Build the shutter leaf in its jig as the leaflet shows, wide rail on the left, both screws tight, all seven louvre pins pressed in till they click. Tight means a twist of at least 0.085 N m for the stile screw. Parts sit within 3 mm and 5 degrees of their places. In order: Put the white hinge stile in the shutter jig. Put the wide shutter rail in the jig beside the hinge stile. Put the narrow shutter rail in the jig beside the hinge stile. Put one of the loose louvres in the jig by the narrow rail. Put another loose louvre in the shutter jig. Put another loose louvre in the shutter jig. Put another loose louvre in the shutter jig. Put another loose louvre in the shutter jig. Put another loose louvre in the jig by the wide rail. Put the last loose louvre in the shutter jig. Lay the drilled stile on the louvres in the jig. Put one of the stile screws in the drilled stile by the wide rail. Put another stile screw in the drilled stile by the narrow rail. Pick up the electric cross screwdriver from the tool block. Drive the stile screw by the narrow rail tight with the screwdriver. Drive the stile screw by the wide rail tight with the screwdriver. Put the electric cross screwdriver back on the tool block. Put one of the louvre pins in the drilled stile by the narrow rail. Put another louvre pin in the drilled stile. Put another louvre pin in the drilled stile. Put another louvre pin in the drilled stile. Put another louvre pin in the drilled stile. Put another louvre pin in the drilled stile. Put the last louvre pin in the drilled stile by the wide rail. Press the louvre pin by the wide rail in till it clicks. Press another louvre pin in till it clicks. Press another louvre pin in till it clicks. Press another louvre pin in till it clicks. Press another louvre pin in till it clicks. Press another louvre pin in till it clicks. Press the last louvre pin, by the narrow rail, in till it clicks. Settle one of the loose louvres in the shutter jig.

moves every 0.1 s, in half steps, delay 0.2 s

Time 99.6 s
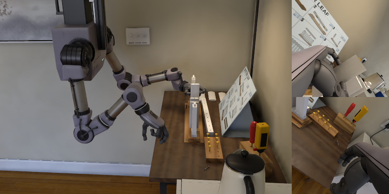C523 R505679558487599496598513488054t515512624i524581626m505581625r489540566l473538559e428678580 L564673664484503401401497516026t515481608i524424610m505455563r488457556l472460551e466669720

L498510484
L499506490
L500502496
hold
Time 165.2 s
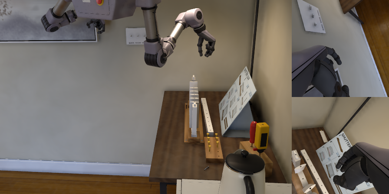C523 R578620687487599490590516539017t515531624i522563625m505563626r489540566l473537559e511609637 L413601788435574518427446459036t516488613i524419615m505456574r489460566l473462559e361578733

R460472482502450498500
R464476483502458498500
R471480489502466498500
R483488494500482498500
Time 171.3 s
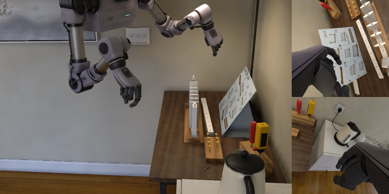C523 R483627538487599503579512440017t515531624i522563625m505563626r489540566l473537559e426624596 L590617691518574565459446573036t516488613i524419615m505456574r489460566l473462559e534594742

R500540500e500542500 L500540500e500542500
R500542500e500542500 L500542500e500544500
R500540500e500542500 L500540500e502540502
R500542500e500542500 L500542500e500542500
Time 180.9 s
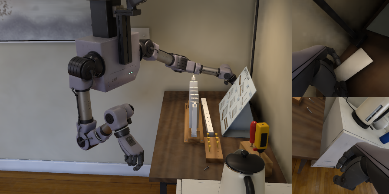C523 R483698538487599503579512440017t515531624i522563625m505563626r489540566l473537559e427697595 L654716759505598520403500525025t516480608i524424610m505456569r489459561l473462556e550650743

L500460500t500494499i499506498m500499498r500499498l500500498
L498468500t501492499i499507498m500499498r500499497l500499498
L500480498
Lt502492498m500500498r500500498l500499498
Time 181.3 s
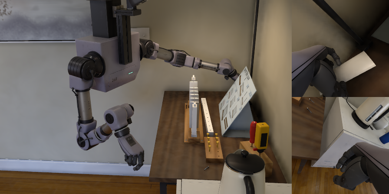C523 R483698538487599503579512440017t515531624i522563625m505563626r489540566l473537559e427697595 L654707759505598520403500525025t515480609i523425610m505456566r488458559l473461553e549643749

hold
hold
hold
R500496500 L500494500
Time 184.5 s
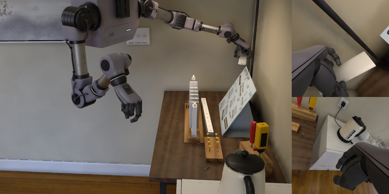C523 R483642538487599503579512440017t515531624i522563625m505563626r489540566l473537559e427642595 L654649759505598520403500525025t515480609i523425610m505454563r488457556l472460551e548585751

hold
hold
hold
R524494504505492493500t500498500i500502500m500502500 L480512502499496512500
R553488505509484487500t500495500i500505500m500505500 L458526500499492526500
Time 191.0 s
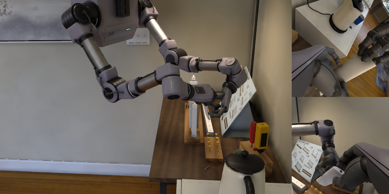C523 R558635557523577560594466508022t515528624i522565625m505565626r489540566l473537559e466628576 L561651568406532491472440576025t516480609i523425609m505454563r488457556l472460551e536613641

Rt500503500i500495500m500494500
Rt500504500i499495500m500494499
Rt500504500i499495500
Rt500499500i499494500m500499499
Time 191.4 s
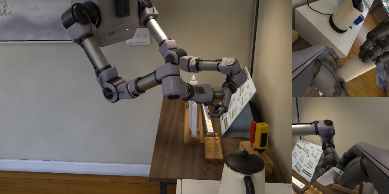C523 R558635557523577560594466508011t515533624i522559625m505558626r489540566l473537559e466627576 L561651568406532491472440575025t515480609i523425609m505454563r488457556l472460551e536613641

Rt500501500i500497500m500498500
Rt501510497i500496498m500495498r500500499l500500499
Rt502519494i500494497m500492496r500500497l500500498
Rt502524491i499491495m500489494l500500497
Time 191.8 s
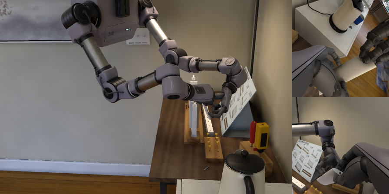C523 R558635557523577560594466508009t515532625i521555626m505556626r489540566l473537559e466627576 L561651568406532491472440575025t515480609i523425609m505454563r488457556l472460551e536613641

Ri499490496r500500497
Ri499489496r500500497l500500498
Rl500500498
Rt503521492r500500497l500500498
hold
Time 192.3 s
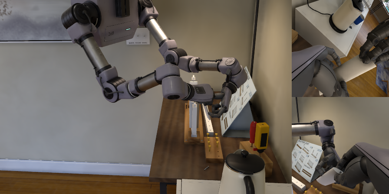C523 R558635557523577560594466508005t515535624i521555625m505555625r489540561l473537556e466628576 L561651568406532491473440575025t516480609i523425609m505454563r488457556l472460551e536613641

Rr500501497l500501498
R489500489496502498500 Lt501496499i500504499
R473502467490506499500 Lt500501500i500501500
R452500444482510500500r500501498l500501498 L500502500i500499500
R436498426476514498500 Lt499501500
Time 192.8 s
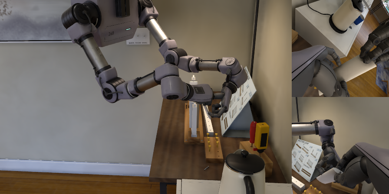C523 R556635555524578558594466508005t515535624i521555625m505555626r488541557l473538553e465628576 L561650568406532491473441576026t517480610i524425610m505454563r488457556l472460551e536613641

R425502417472518499500 Lt499503500i500498501m500501502r500501502l500501502
R419502414468520501500 Lt499507503i500494505m500502506r500502506l500501504
R415502414468518505500r500501500l500501499 Lt500507504m500502507r500503506l501502505
R411502414467518507500 Li500497503m500501507r500502507l500502505
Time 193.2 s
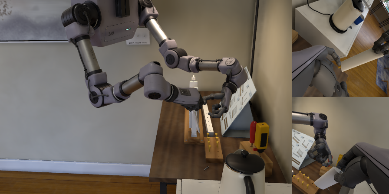C523 R543636539530587539594466503005t515535624i521555626m505555625r488542556l473539551e452631569 L562651568406532491472440576028t515482610i524423610m505455564r488457557l472461552e536613641

R409504417467516509500 L510496501m500500505r500501505l500501504
R412506428471514513500 L528490503m500500504l500500503
R426508441475512515500 L553482507
R435508454479510514500 L571474511500500496500r500500501
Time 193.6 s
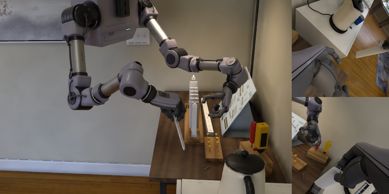C523 R524637520528595514596472499005t515535624i521555626m505555625r488543556l472540550e432630559 L563650568406532491473441576036t515488613i524419615m505457572r489460565l473462558e537613641

R455506470485508510500 L571476529500500484500
R479502486 L558484555505498469500
L540494578508496459500
L520500599507496453500
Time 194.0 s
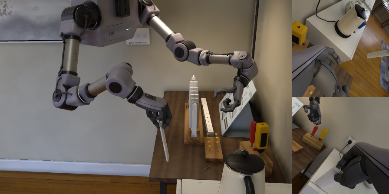C523 R512638511521598499598479495005t515535624i521555626m505555625r488543556l472540550e418627555 L577646573409540491468443575036t516488614i524419615m505457574r489460566l473462559e547604641

L503504612509498451500
L488508624509496451500
L481504629509496453500
L475500627509496453500
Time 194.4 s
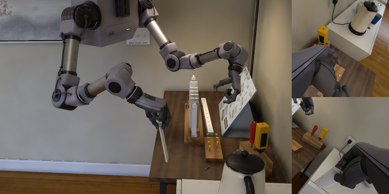C523 R512638511520598499598480495005t515535624i521555626m505555625r488543556l472540550e418627554 L581647594428569492447453571036t516488614i524419615m505457574r489460566l473462559e538620653

L472494625511496453500
L466488626514498454500
L466484624516498456500
L468482618518498460500
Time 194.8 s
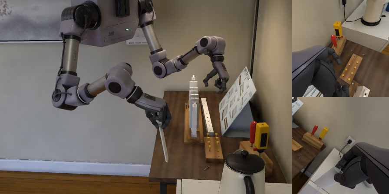C523 R511638511520598499598480495005t515535624i521555626m505555625r488543556l472540550e418627554 L577647621457590495430470565036t516488614i524419615m505457574r489460566l473462559e521634671

L469480608519498464500
L475480589517498470500
L477484573516498476500
L486490542511500485500
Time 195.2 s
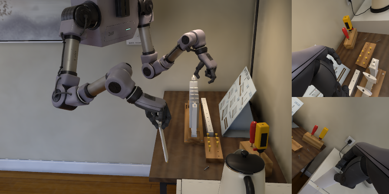C523 R511638511520598499598480495005t515535624i521555626m505555625r488543556l472540550e418627554 L572643645485599506423484561036t516488614i524419615m505457574r489460566l473462559e507640686

L495496515
hold
hold
hold
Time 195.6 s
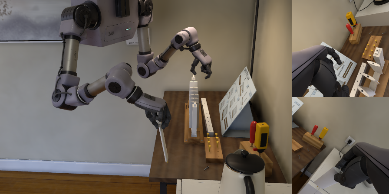C523 R512638511520598499598480495005t515535624i521555626m505555625r488543556l472540550e418627555 L570641653494599511421488560036t516488614i524419615m505457574r489460566l473462559e500641691

B500500502
B500500508
B500500515
B500500521
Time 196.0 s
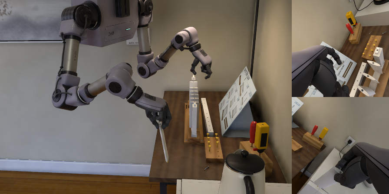C523 R512638511520598499598480496005t515535624i521555626m505555625r488543556l472540550e418627554 L570641653493599512421488560036t516488614i524419615m505457574r489460566l473462559e500641691

B500500527
B500500533
L500500500 B500500540
B500500545
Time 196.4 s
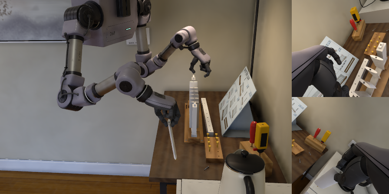C523 R522638515520598501598480503005t515535624i521555626m505555625r488543556l472540550e424627553 L569641661493599511417488554036t516488614i524419615m505457574r489460566l473462559e497641694

B500500551
B500500556
B500500560
B500500565
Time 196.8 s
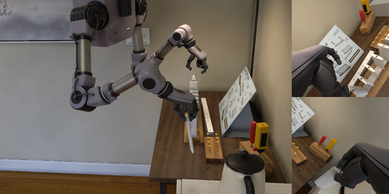C523 R540638526520598503597480516005t515535624i521555626m505555625r488543556l472540550e437627550 L567641677491599510410488542036t516488614i524419615m505457574r489460566l473462559e491641700

B500500570
B500500573
B500500577
B500500579
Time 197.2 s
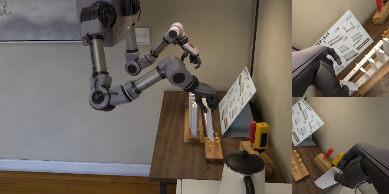C523 R563638546519598507592480535005t515535624i521555626m505555625r488543556l472540550e456627548 L559641699489599508404488524036t516488614i524419615m505457574r489460566l473462559e482641706

B500500582
B500500584
Rt503520493i499488495 B500500585
B500500585
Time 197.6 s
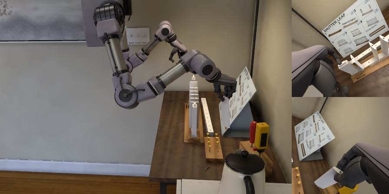C523 R585638575517598511581480556005t515535624i521555626m505555625r488543556l472540550e480627552 L545641723488599505401488500036t516488614i524419615m505457574r489460566l473462559e468641711

B500500588
B500500589
B500500588
B500500586
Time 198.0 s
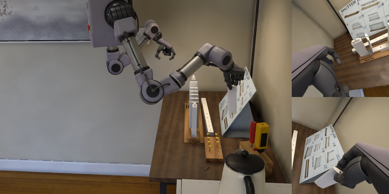C523 R600638610513598515564480574005t515535624i521555625m505555625r488543556l472540550e504627562 L524641744487599502404488475036t516488614i524419615m505457574r489460566l473462559e452641713

B500500585
B500500581
B500500579
B500500578
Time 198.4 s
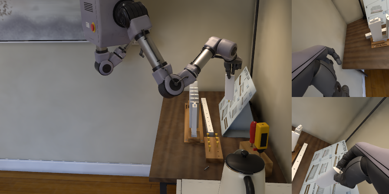C523 R605638649509598518543480588005t515535624i521555625m505555625r488543556l472540550e526627578 L498641758487599498413488452036t516488614i524419615m505457574r489460566l473462559e436641711

B500500575
B500500570
B500500565
B501500561
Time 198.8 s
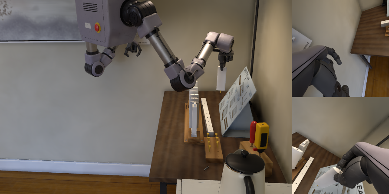C523 R602638683504598520522480595005t515535624i521555625m505555625r488543556l472540550e540627597 L473641766488599496426488433036t516488614i524419615m505457574r489460566l473462559e423641705

B501500558
B500500552
B500500547
R500500498 B500500541
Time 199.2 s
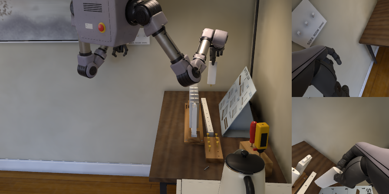C523 R594638709501598520505480598005t515535624i521555625m505555625r488543556l472540550e549627614 L452641768489599494439488421036t516488614i524419615m505457574r489460566l473462559e414641699

B500500536
B500500529
B500500522
B500500516
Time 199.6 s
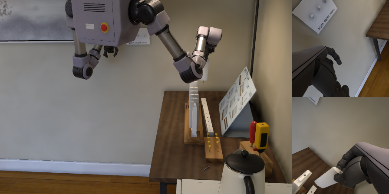C523 R586638725499598520493480598005t515535624i521555625m505555625r488543556l472540550e553627626 L439641767489599492449488415036t516488614i524419615m505457574r489460566l473462559e408641693

B500500510
hold
hold
R502500496500500498500
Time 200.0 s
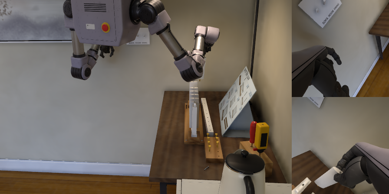C523 R583638731498598520489480597005t515535624i521555625m505555625r488543556l472540550e554627631 L434641766490599492453488413036t516488614i524419615m505457574r489460566l473462559e406641691

R512506477493502493500
R523512451487506487500
R521518426482510484500
R507524409478512482500
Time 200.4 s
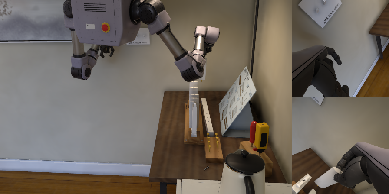C523 R585639727501599517490483598005t515535624i521555625m505555625r488543556l472540550e555626629 L434641766490599492453488413036t516488614i524419615m505457574r489460566l473462559e407641691

R474534404477514490500
R445542409480518500500
R428552427489518509500
R423556449497518514500
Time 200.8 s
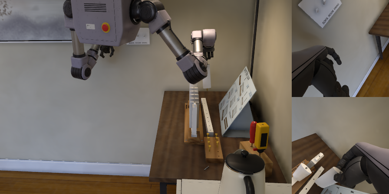C523 R583645708511599501498499600005t515535624i521555625m505555625r488543556l472540550e556622612 L434641766490599492453488413036t516488614i524419615m505457574r489460566l473462559e406641691

R435558472503514514500
R452558487505510512500
R475546494503506508500
R494532499
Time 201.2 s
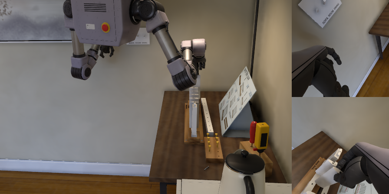C523 R568657698502600499510500599005t515535624i521555625m505555625r488543556l472540550e542626600 L434641766489599492453488413036t516488614i524419615m505457574r489460566l473462559e407641691

R500520500
R500512500
hold
hold
